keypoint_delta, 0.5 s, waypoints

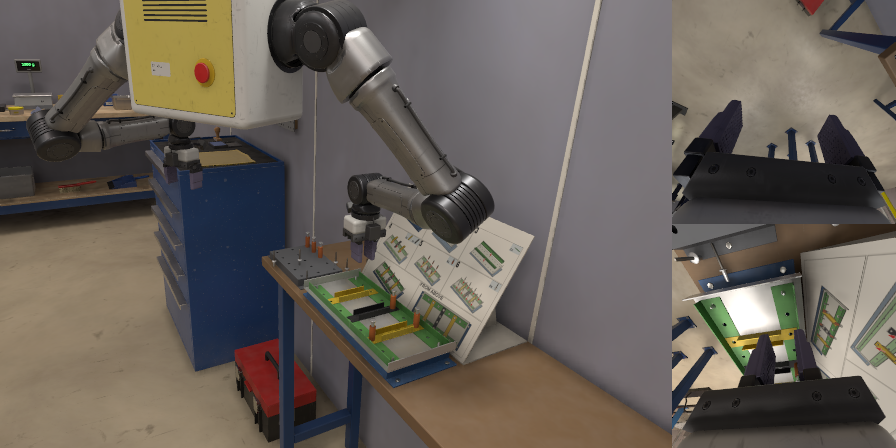R 84 505 1130, 0 100 0, 88 0 48, 26. L -445 415 1427, 0 100 0, 86 0 -52, 94. Base. Camera 625, 1 35 94, 100 -3 0

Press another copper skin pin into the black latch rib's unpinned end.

R394518674500499501500499501 L500500500500500500500500500 B500500500
